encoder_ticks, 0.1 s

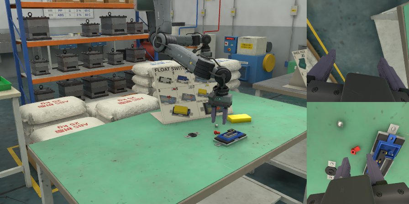R joints -5 16 56 67 -46 -72 -68, 234 -618 69, -1 0 -100, 83 -56 0, 38. L joints -1 0 2 94 -1 -90 -1, 437 255 147, 5 0 -100, 0 -100 0, 94. Torso joints 666. Base. Camera -195 -1749 522, 11 95 -29, 99 -12 -1
1993,2234,2683,2807,1519,1225,1280,38,2036,2046,2066,3116,2042,1023,2036,94,666,0,0,2048

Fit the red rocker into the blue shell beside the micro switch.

1964,2256,2650,2796,1457,1269,1189,38,2037,2047,2065,3115,2042,1024,2036,94,666,0,0,2048
